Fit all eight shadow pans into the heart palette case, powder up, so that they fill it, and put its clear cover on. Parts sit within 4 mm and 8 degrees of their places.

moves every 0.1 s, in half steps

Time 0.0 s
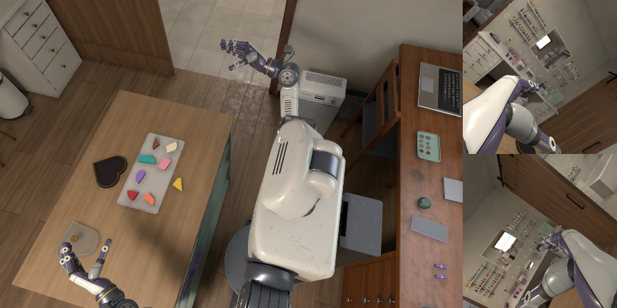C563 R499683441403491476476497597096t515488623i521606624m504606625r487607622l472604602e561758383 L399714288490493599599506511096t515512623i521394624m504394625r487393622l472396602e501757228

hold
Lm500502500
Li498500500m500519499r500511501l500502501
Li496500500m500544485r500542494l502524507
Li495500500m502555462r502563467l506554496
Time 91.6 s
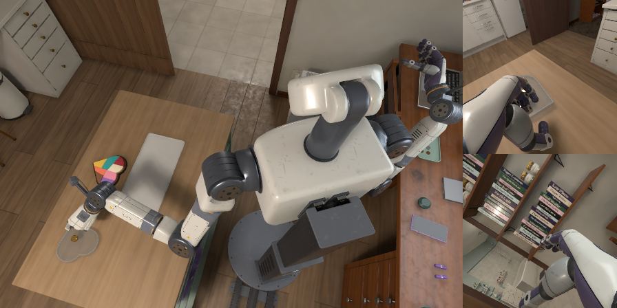C563 R652673435431491572572497569096t515488623i521606624m504606625r487607622l472604602e633747352 L358774320462589526556500583022t517479607i517427608m506456574r490460566l479461560e466742298

L464504381514510522500e528482428
L474514411511506517500e519486451
L486522452506504508500e512494478
L495518483
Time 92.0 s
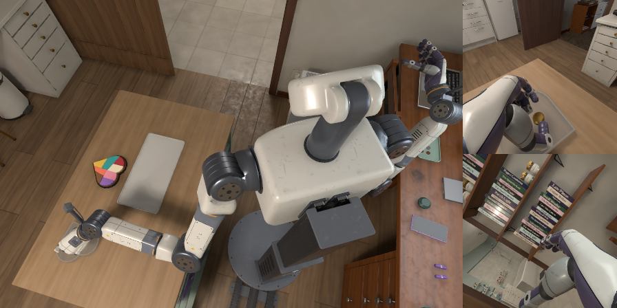C563 R652673435431491572572497569096t515488623i521606624m504606625r487607622l472604602e633747352 L353776305455583533560500580022t517479607i517427608m506456574r490460566l479461560e470739287

L498508496501500502500
hold
hold
hold
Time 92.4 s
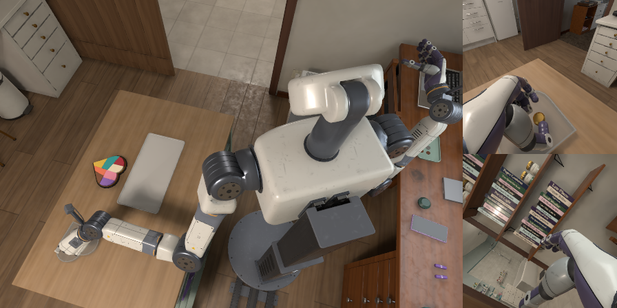C563 R652673435431491572572497569096t515488623i521606624m504606625r487607622l472604602e633747352 L353777304455583533560500580022t517479607i517427608m506456574r490460566l479461560e471739287

L500512500
L501522502
L501532502
L500532500t500495500i500505500
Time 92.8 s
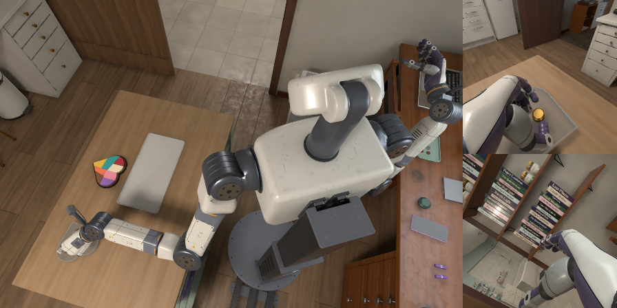C563 R652673435431491572572497569096t515488623i521606624m504606625r487607622l472604602e633747352 L353780305455583533560500580022t517479607i517427608m506456574r490460566l479461560e471740288

L500528500
L500520500
L500510500t500500499i500501499r500500499l500500499
Lt501496498i501505498m500500498r500500498l500500498
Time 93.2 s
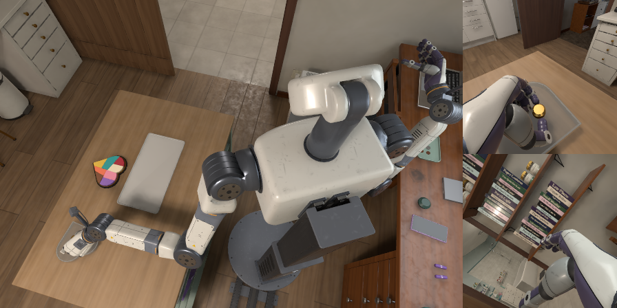C563 R652673435431491572572497569096t515488623i521606624m504606625r487607622l472604602e633747352 L353785304455583533559500580015t517475606i517432607m506456574r490460566l478461559e471741289

Lt501492497i502509496m500500497r500500497l501500497
Lm500500497r500500497
Lt501490497i502509497m500500497r500500497l501499497
Lm500500497r500500497
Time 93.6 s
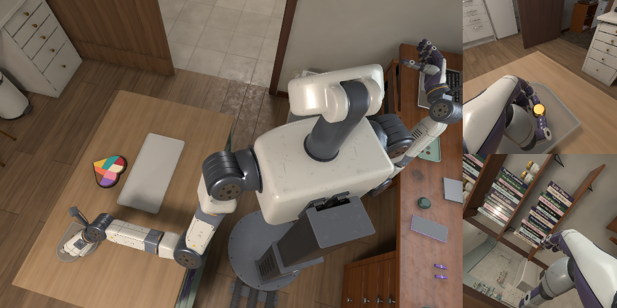C563 R652673435431491572572497569096t515488623i521606624m504606625r487607622l472604602e633747352 L353785304455583533559500580010t518471606i518436606m506456571r490460563l479461557e471741289

Lt500489496i501511496m500500497r500500497l500500498
Lt501489495i501512495m500500497r500500497l500500498
L500502500t501488495m500500497l500500498
Lm500500497r500499497l500499498
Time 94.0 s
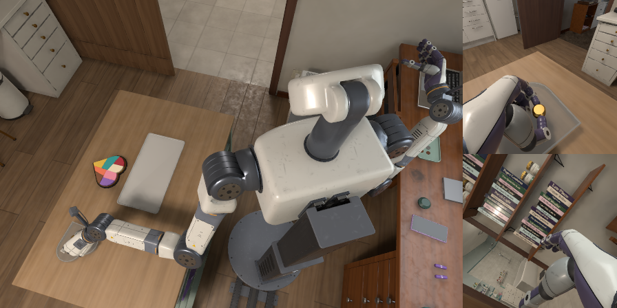C563 R652673435431491572572497569096t515488623i521606624m504606625r487607622l472604602e633747352 L353784304454583533560500580009t517470606i518436607m506456566r490460559l479460553e471741289

L500500500
L500482500i502513494m500499498l500499498
L501460508502496499500
L506446541500488500500m500499498r500499499l500499499e496508521
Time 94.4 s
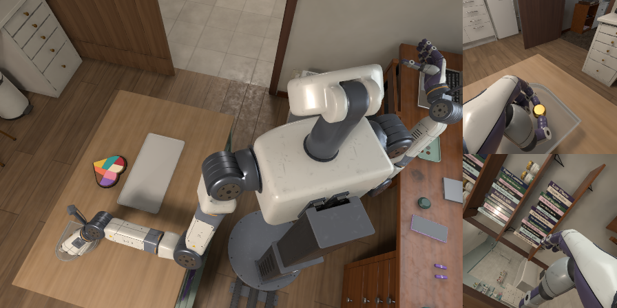C563 R652673435431491572572497569096t515488623i521606624m504606625r487607622l472604602e633747352 L353780305454583533558500581009t518471607i518437608m506455564r490459557l478459551e471740289

L515450578500478500500e491520558
L520470606500470500500e490528591
L521488619500466500500r499499499e488526611
L522498625498466501500e485520621
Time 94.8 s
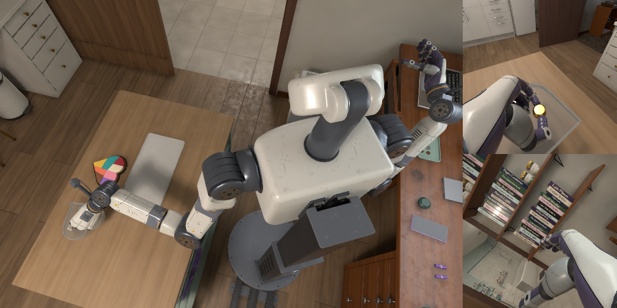C563 R652673435431491572572497569096t515488623i521606624m504606625r487607622l472604602e633747352 L357774326448583523540500592010t518471607i518437608m506455563r490458556l478458551e470745305

L522498625498466501500e481508622
L523500623500464500500e479498621
L521498623500464500500
L521500623500466500500
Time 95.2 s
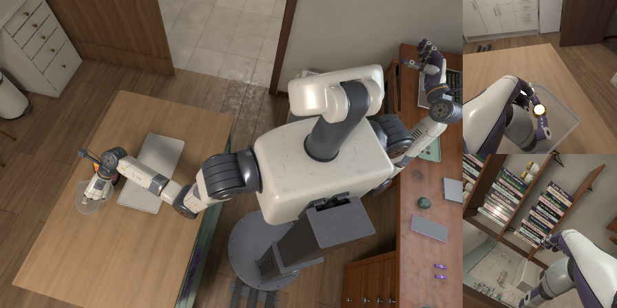C563 R652673435431491572572497569096t515488623i521606624m504606625r487607622l472604602e633747352 L362774351444583509516500599010t518471607i518437608m506455563r490458556l478458551e466745329

L521500623499466498500
L521500623499466498500
L520502617500468500500
L516514586498476501500
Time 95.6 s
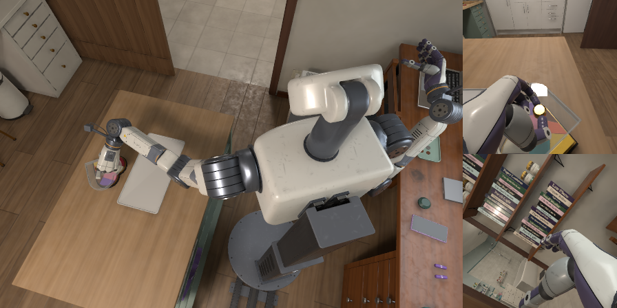C563 R652673435431491572572497569096t515488623i521606624m504606625r487607622l472604602e633747352 L366775372444583497495501600010t518471607i518437608m506455563r490458556l478458551e461736354

L510526546500486500500
L503524518
L500514504
hold
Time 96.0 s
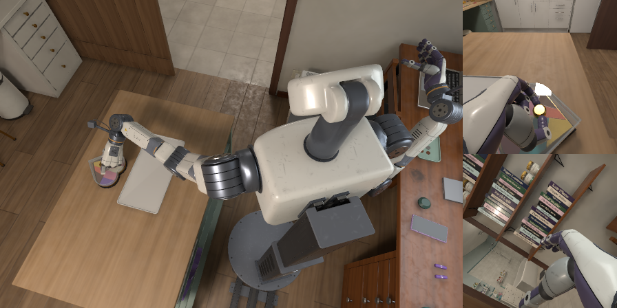C563 R652673435431491572572497569096t515488623i521606624m504606625r487607622l472604602e633747352 L367779378444583493489501599010t518471607i518437608m506455563r490458556l478458551e458732360

hold
L500500500
hold
hold
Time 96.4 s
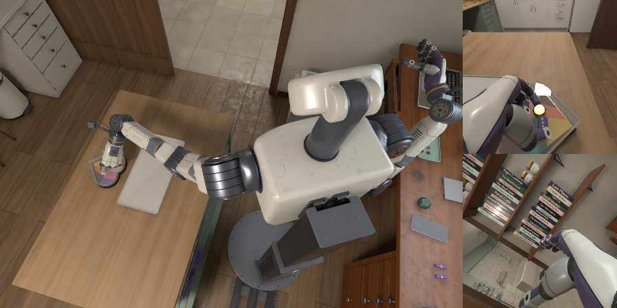C563 R652673435431491572572497569096t515488623i521606624m504606625r487607622l472604602e633747352 L367779378444583493489501599010t518471607i518437608m506455563r490458556l478458551e458732360

L503500497499504503500
L508500494501512508500
L511502495502514510500t499488494r500499500
L508504499
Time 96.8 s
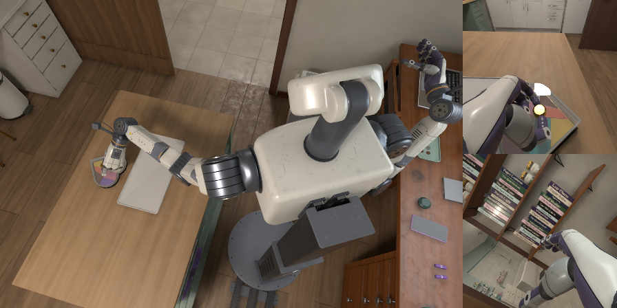C563 R652673435431491572572497569096t515488623i521606624m504606625r487607622l472604602e633747352 L368779377440580498496500600010t518471607i518437608m506455563r490457556l478458551e462736357

L502508499
L499512503
L498510501
L496504502
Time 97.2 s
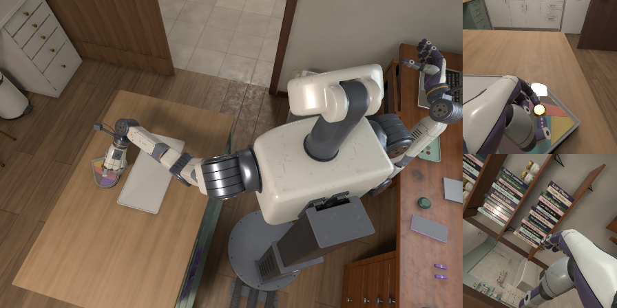C563 R652673435431491572572497569096t515488623i521606624m504606625r487607622l472604602e633747352 L368781378440580498496500600010t517471607i518437608m506455563r490457556l478458551e463736356

L496500502499502498500
L496502502498502494500
L496506502497500493500
L498506501497500493500
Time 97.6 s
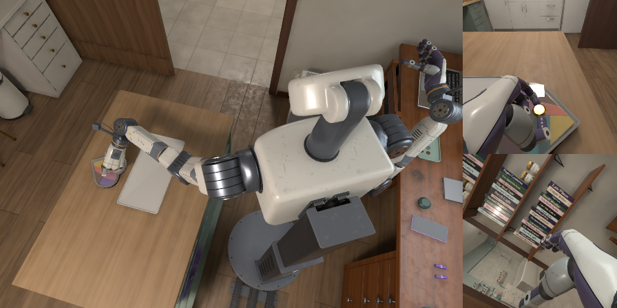C563 R652673435431491572572497569096t515488623i521606624m504606625r487607622l472604602e633747352 L367782378442581497497501600010t517470607i518437608m506455563r490457556l478458551e461735357

L498508501498500494500
L500510500498500496500
L500500500500500500500
L498500501500500500500
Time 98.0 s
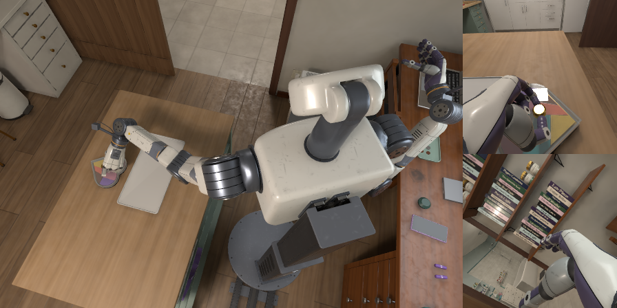C563 R652673435431491572572497569096t515488623i521606624m504606625r487607622l472604602e633747352 L367782378444582497497502600009t517470607i518437608m506455563r490457556l478458551e460734358

hold
L500498500
hold
hold
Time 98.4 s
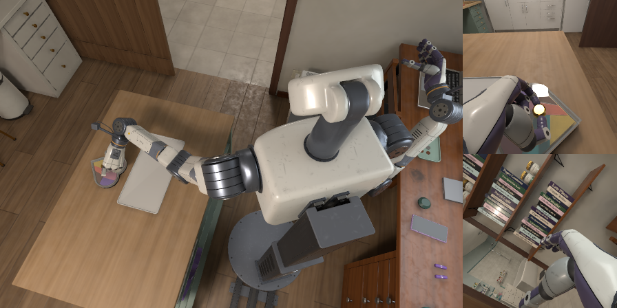C563 R652673435431491572572497569096t515488623i521606624m504606625r487607622l472604602e633747352 L367782378444583497497502600009t517470607i518437608m506455563r490457556l478458551e460734358

hold
hold
L500498500500498500500
hold
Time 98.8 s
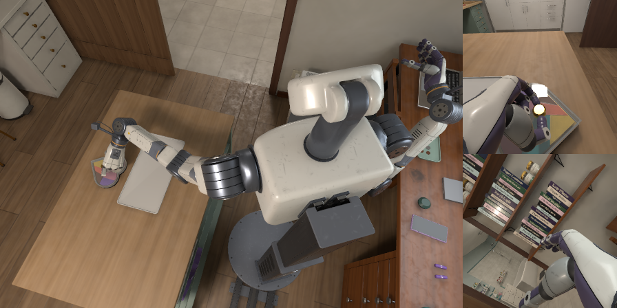C563 R652673435431491572572497569096t515488623i521606624m504606625r487607622l472604602e633747352 L367782378444583496496502600009t517470607i518437608m506455563r490457556l478458551e460734358

L498498501500498500500
L498502501499498498500
hold
L500502500498500496500
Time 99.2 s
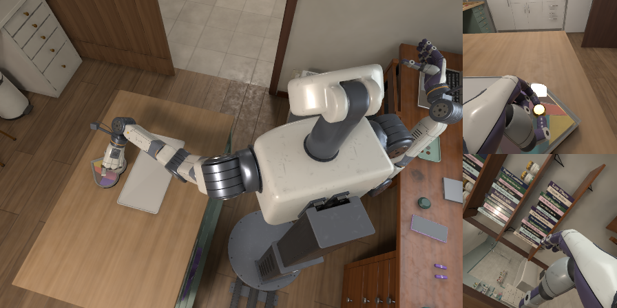C563 R652673435431491572572497569096t515488623i521606624m504606625r487607622l472604602e633747352 L367782378444583495495502600009t517470607i518437608m506455563r490457556l478458551e459733359

L500502500
L500504500
L502504499499500498500
L500504500
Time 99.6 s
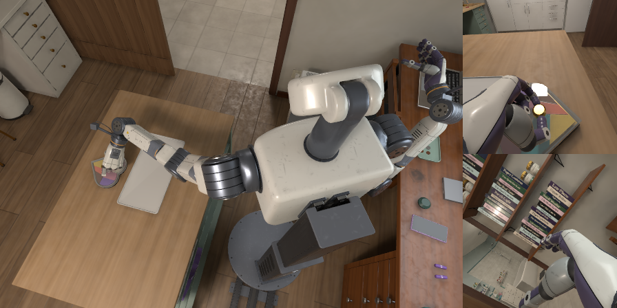C563 R652673435431491572572497569096t515488623i521606624m504606625r487607622l472604602e633747352 L367783378446584495495503600009t517470607i518437608m506455563r490457556l478458551e459733359

hold
L500502500
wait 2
L500504500t500493497i501508496
Lt500499500i500502500
Lt500502500i500498500
Lt499504500i499496500
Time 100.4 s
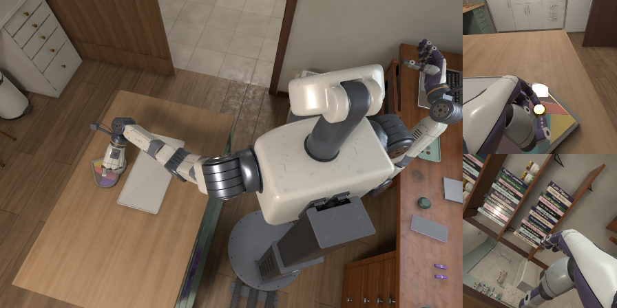C563 R652673435431491572572497569096t515488623i521606624m504606625r487607622l472604602e633747352 L367783378446584495495503600010t517471607i518436608m506455563r490457556l478458551e458733359

Lt499508500i499491500m500501502r500501501l500501501
Lt499509501i499491500m500501506r500500503l500500503
Lt499505500m500502507r500502506l500501504
Lt500502500i500498500m500501507r500501503
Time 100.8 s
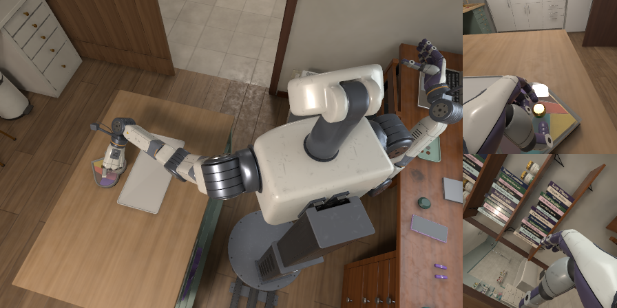C563 R652673435431491572572497569096t515488623i521606624m504606625r487607622l472604602e633747352 L367783378446584495495503600024t516480607i516426608m506457568r490458559l478459554e458733359

L500492500t500500499m500500506r500503504l501502505
L500474500r500502504l501502503
L509456496l501501503
L531440487
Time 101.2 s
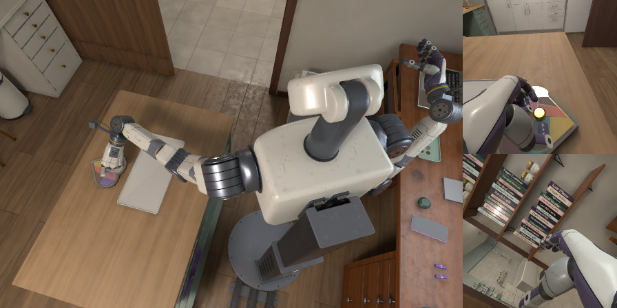C563 R652673435431491572572497569096t515488623i521606624m504606625r487607622l472604602e633747352 L368779378446584495495503600024t516480606i517426608m506457574r490461564l478461558e460733359

L557436476t499507505i499491506r500499501l500500501
L578442468t499512513i498482516r500499501
L586452462t499522517i499470514
L590458461t499525511
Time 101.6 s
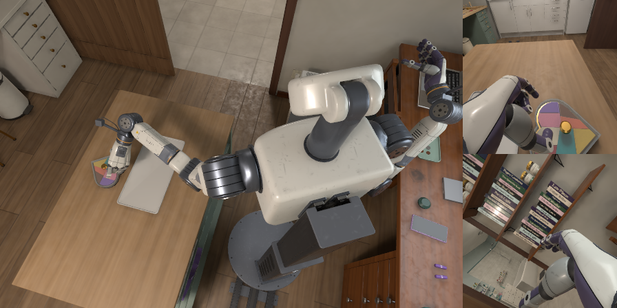C563 R652673435431491572572497569096t515488623i521606624m504606625r487607622l472604602e633747352 L382767372446584495495503600047t516493620i514405624m506457574r490460565l478461559e472742352

L581464464t502519503
L559474476t500509499
L535486485t500503499
L515494494
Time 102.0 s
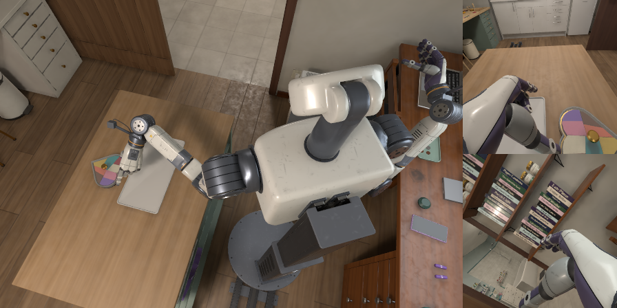C563 R652673435431491572572497569096t515488623i521606624m504606625r487607622l472604602e633747352 L394761366446584495495503600071t516511623i515394624m506457574r490460566l478461559e482746347

hold
hold
hold
hold
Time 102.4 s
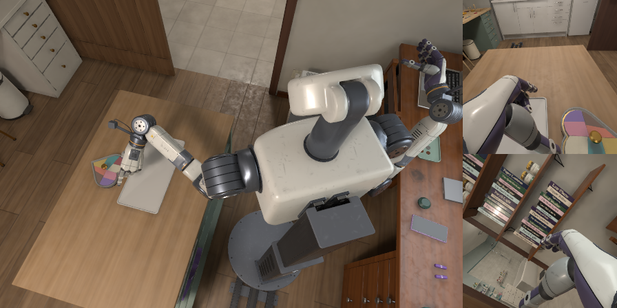C563 R652673435431491572572497569096t515488623i521606624m504606625r487607622l472604602e633747352 L395761366446584495495503600071t515512623i515394624m506457574r490460566l478461559e483746347

hold
hold
hold
hold
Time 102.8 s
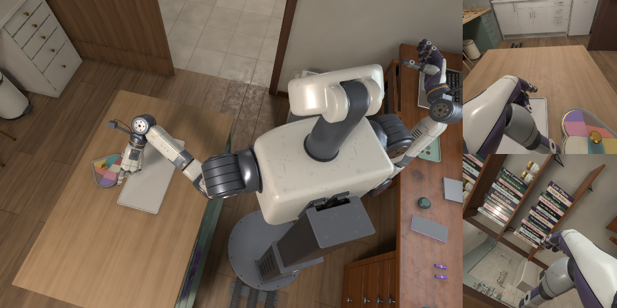C563 R652673435431491572572497569096t515488623i521606624m504606625r487607622l472604602e633747352 L395761366446584495495503600071t515512623i515394624m506457574r490460566l478461559e483746347

hold
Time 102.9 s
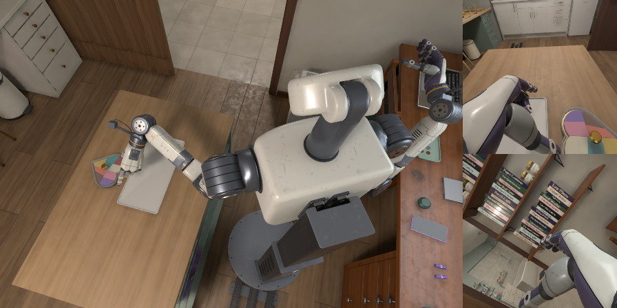C563 R652673435431491572572497569096t515488623i521606624m504606625r487607622l472604602e633747352 L395761366446584495495503600071t515512623i515394624m506457574r490460566l478461559e483746347

hold
hold
hold
hold
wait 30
done
